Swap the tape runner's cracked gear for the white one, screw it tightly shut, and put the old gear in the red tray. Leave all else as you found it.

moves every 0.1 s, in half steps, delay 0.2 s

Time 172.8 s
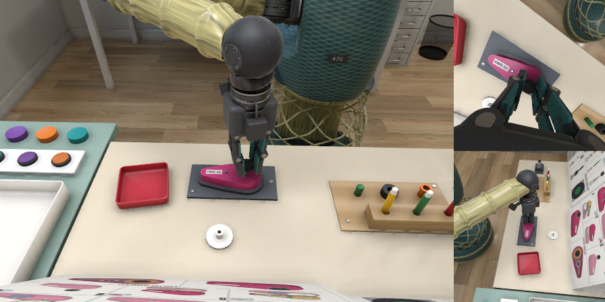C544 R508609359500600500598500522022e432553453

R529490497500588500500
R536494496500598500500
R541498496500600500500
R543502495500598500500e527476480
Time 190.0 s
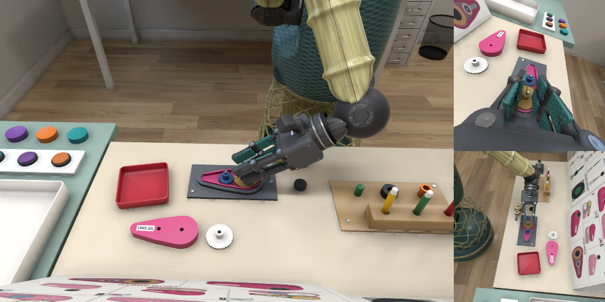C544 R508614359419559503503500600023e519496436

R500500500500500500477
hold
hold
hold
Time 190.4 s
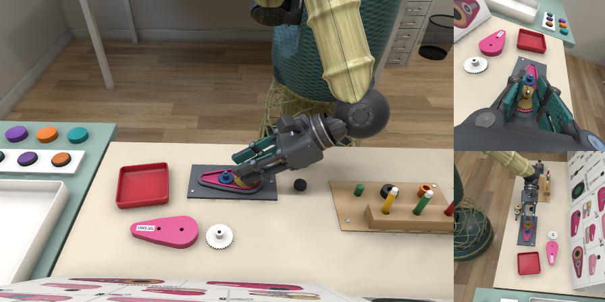C544 R508614359419559503503500600018e519496435

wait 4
R500492500
R500482500e489496509
R500474500e488492513
R500470500e494488515
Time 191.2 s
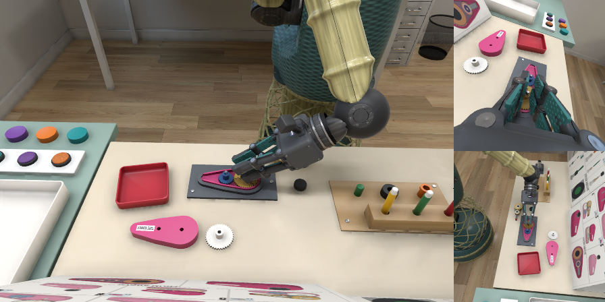C544 R508614359419559503503500600013e519496436

R502462499
R497456500
R473458499500498500500
R446462495500494500500
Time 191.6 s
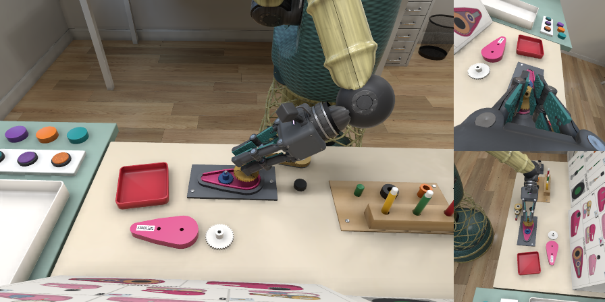C544 R508607359419559503503500600013e517493439

R422476495500490500500
R411486494500488500500
R405494493500486500500
R405500493500486500500
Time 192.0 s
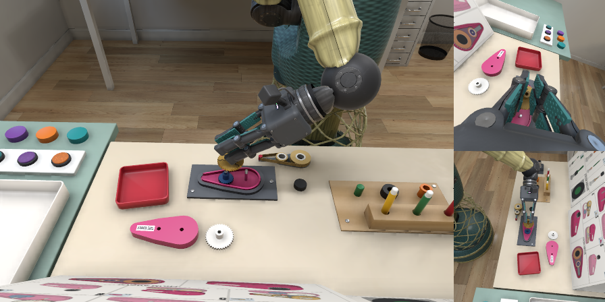C544 R497599358420559500499500600013e510490446

R407506495498486501500
R408510494498486501500
R408516494500484500500
R414524494500486500500
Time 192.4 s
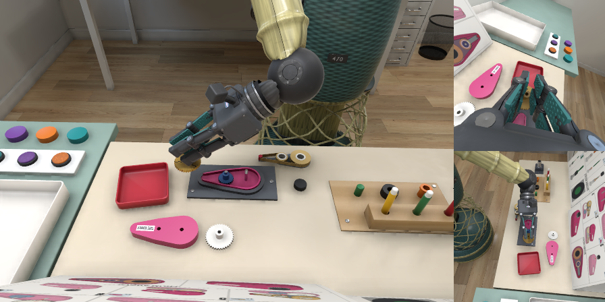C544 R477599357420559492490500599013e497490451

R434534496500488500500
R459536498498490501500
R482530500
R494518502
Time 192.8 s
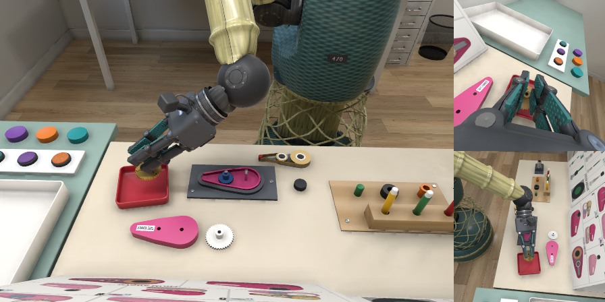C544 R459604356421560484480499598013e485493454

R500508500
R502502499
hold
hold
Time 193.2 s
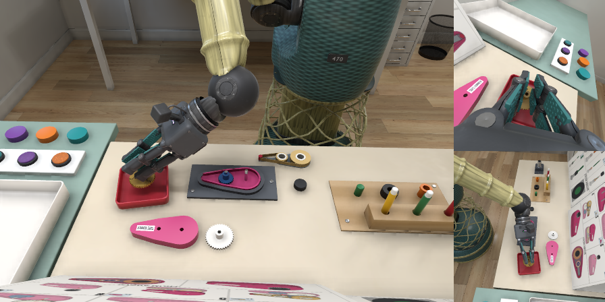C544 R456609356421559482478500597013e484494453

R501514502
R501528502
R502532499
R502522499
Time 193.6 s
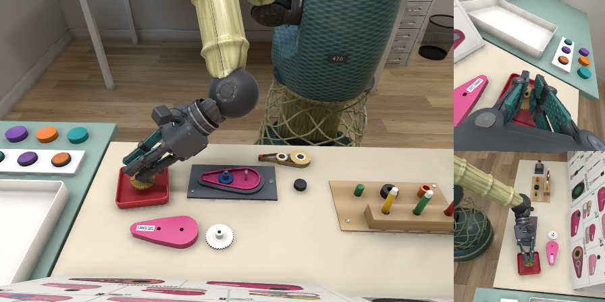C544 R456611356421559482478500597013e483495453

R501512502500500497500
R501508502
hold
R500502500
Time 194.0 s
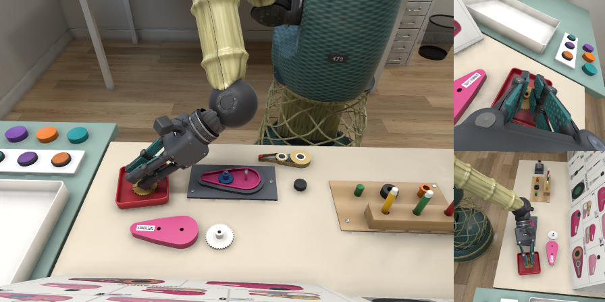C544 R456615356422560482478500597013e483497450

hold
hold
R500502500500500500515
hold
hold
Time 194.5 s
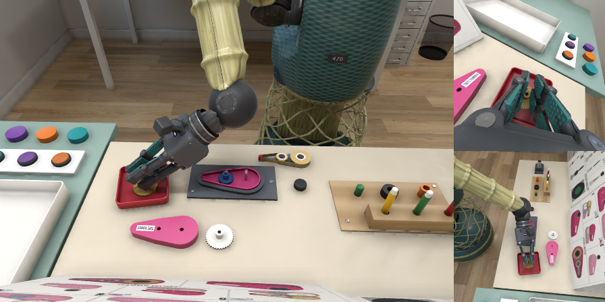C544 R456615356422560482478500597013e483497450

hold
R500490500
R500478500
R500466500
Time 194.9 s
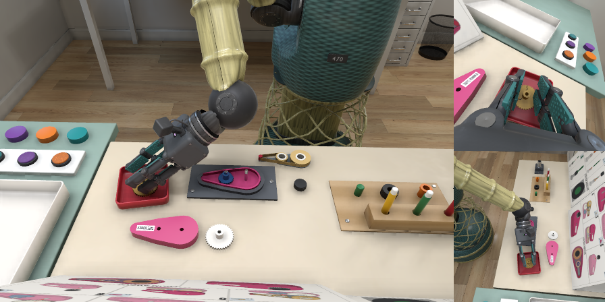C544 R456616356422560482477500597028e483497450

R503458500
R515454490500500500524
R539456472
R562466453
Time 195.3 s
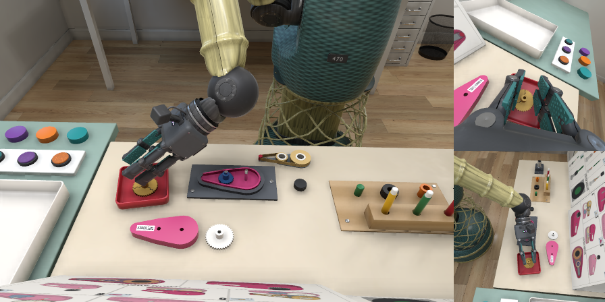C544 R456608356422560482477500597028e483495453

R579480441
R586492438
R588500436
R589510435498500501500
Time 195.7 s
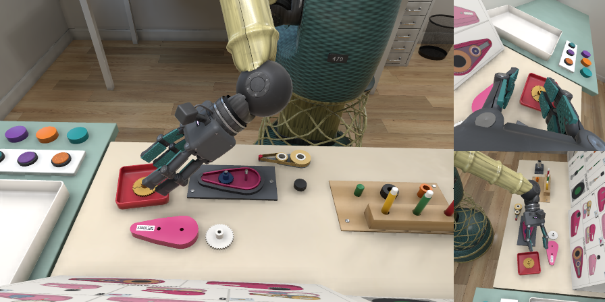C544 R470602345422560482478500597052e490494449

R586518438
R574530445
R553540460
R532540479
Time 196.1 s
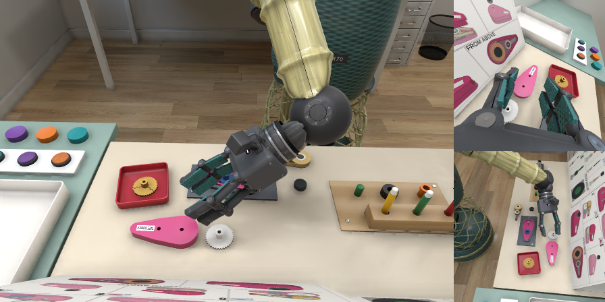C544 R489605331422560482478500598052e503500436

R514528491
R502512499
R498504501
hold
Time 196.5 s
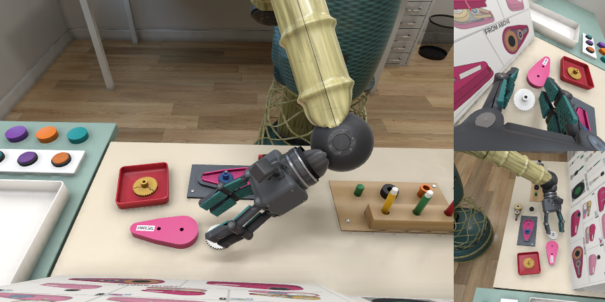C544 R495612327421559482478500598052e509506428

hold
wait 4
R498500501
hold
hold
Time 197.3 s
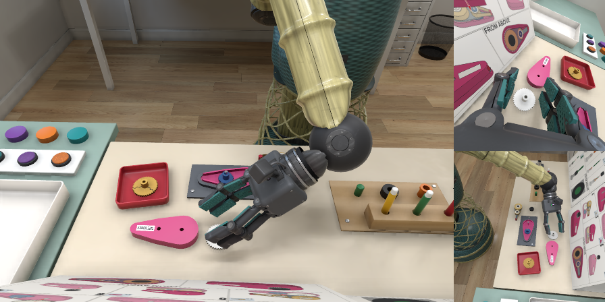C544 R495612327422559482478500597052e509506428

hold
R501514502501500502475
R501526502
R500524500
R500510500
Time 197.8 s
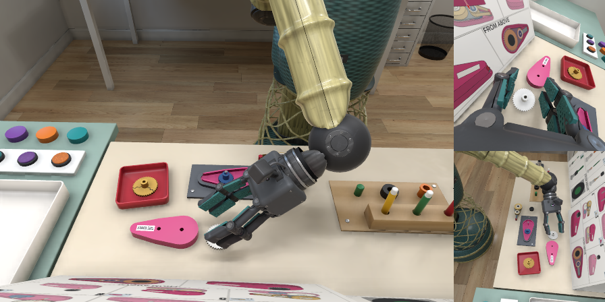C544 R494613327421559482478500598050e509506428

hold
hold
R500500500500500500473
hold
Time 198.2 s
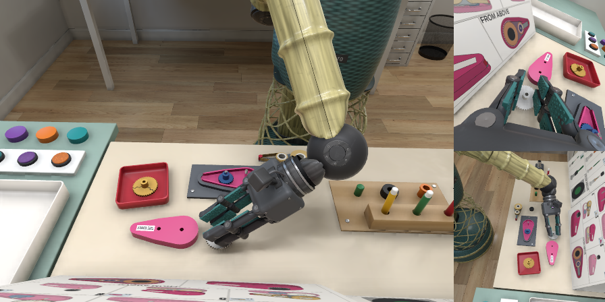C544 R494616327421559482478500598027e509508426

hold
hold
hold
hold
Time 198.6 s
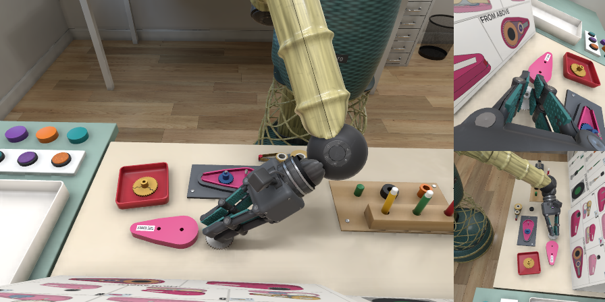C544 R494617327421559482478500598012e509508426

R500490500
R501476502
R507456515500504500500
R513440531500510500500
R523440559500516500500
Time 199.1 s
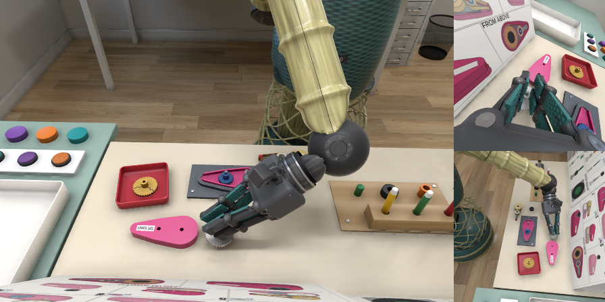C544 R494613328421559483478500598012e509507427

R532448581500522500500
R539464596501524502500
R541478599501526502500
R535500588501522502500
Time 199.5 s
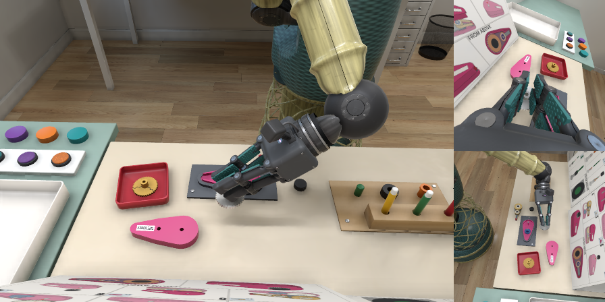C544 R500601342420559491490501599012e511498435

R528516570502516499500
R515524540
R506524513
R501518502
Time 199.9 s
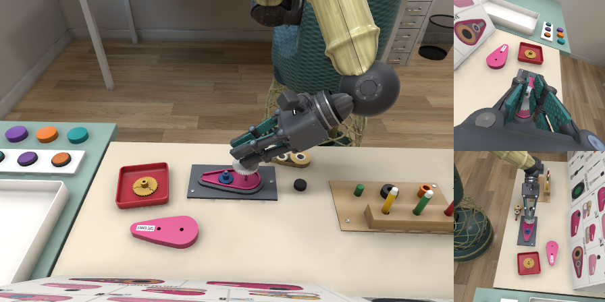C544 R507602359419559502503501600012e515492441

R499510498
hold
hold
hold
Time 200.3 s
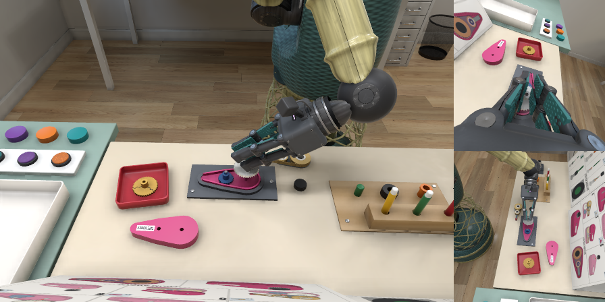C544 R507605359419559503503500600012e515493440

R501502502
R501506502
R501508502
R501510502
R501510502
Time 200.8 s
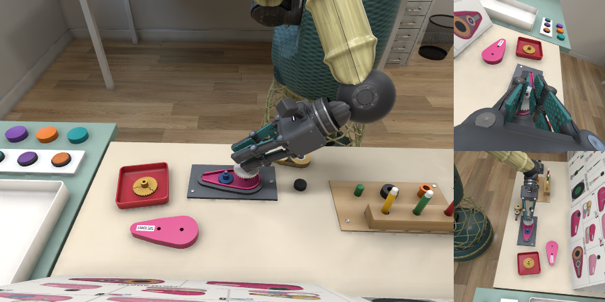C544 R507606359420559503503500600012e515493440

R500510500
R500512500
R500512500
hold
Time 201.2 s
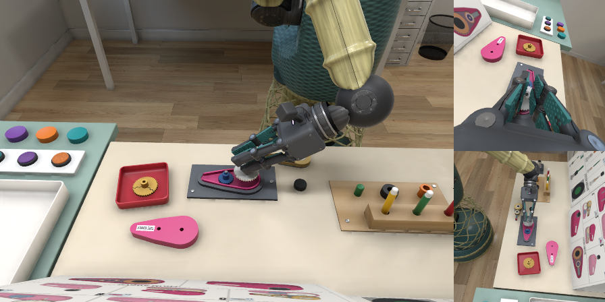C544 R507609359420559503503500600012e516494439

hold
hold
R501508502
R500516500
R500518500
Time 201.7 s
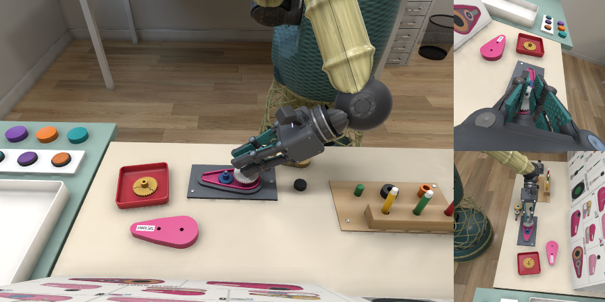C544 R507610359420559503503500600012e516495438

R500514500
R501510502
R501506502
hold
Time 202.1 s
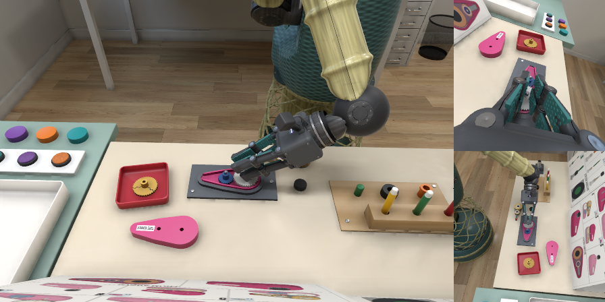C544 R507613359419559503503500600012e516496436

hold
R500500500500500500511
hold
hold
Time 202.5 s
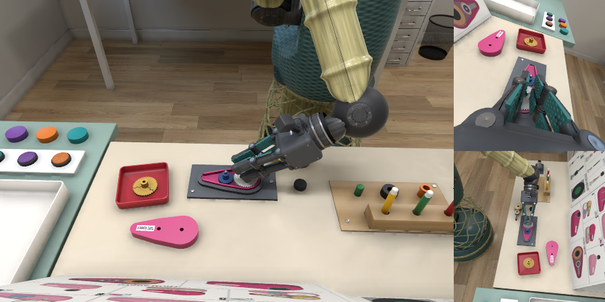C544 R507614360419559503503500600012e516497436

hold
R502498499
R502490499
R501480502
R501470502
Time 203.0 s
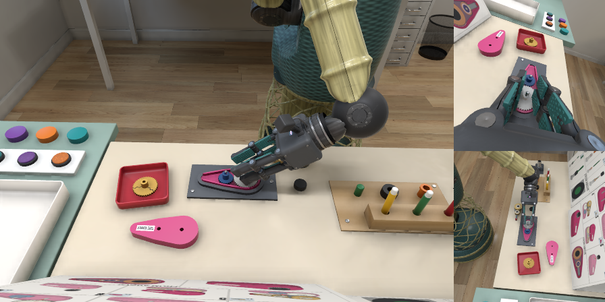C544 R507614359419559503503500600023e516497435

R504464502500500500539
R527462514
R553466529
R578478539
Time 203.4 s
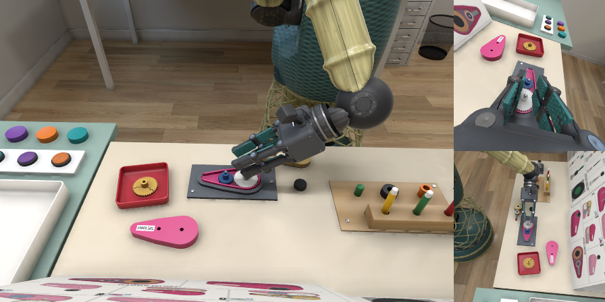C544 R508608360420559502503500600024e516494439

R588494546502500499500
R590510547
R587522547
R568536537
